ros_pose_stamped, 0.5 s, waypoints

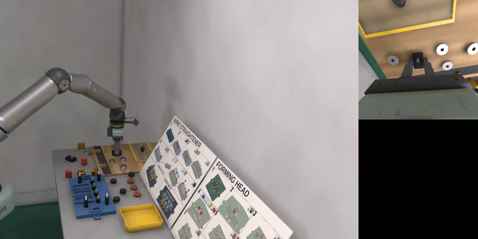R 624 -269 23, 0 0 -100, -87 -49 0, 27. Base. Camera -945 -993 807, 91 25 -33, 29 -96 7
pose: {position: {x: 0.6243, y: -0.2688, z: 0.0231}, orientation: {x: 0.862, y: -0.507, z: -0.002, w: 0.000}}
gripper: {position: 0.0273}
base: {forward: 0.0000, left: 0.0000, turn_left: 0.000}

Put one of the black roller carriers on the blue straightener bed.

pose: {position: {x: 0.5769, y: -0.2709, z: 0.0864}, orientation: {x: 0.869, y: -0.495, z: -0.002, w: 0.000}}
gripper: {position: 0.0136}
